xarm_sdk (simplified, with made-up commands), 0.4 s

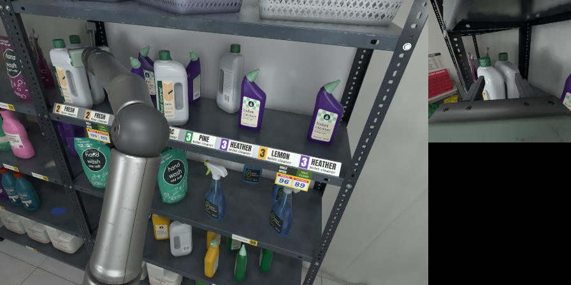R 564 420 1007, 56 83 -5, 83 -56 0, 62. Base. Camera -143 -283 1240, 80 26 -54, 33 -94 3
arm.set_servo_cartesian([564.2, 419.7, 1007.4, -175.6, -87.4, 51.5])
arm.set_gripper_position(480)
base.move(0.0, 0.0, 0.0)

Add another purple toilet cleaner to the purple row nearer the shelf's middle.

arm.set_servo_cartesian([570.4, 384.1, 1014.0, -167.0, -76.3, 36.3])
base.move(0.0, -0.2, 0.0)
